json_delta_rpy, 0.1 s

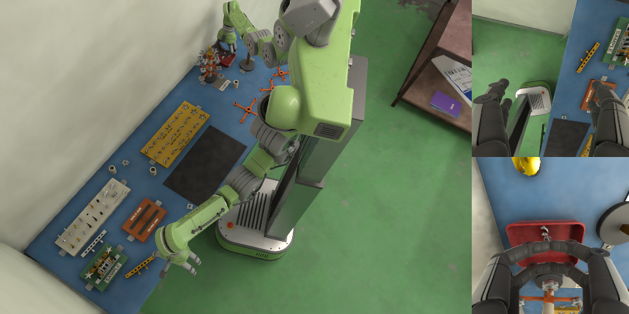R 378 -569 38, 5 18 -98, -97 26 0, 0, tips 18 -7 131, 18 7 131, -18 5 130, -18 -5 130. L 298 531 213, 0 0 -100, 98 -18 0, 126, tips 18 74 147, 18 -74 147, -18 -74 147, -18 74 147. Base. Camera 149 791 1505, 2 -47 -88, -97 -21 9

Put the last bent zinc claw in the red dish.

{"right": {"position": {"x": 0.0, "y": -0.1, "z": -5.5}}}
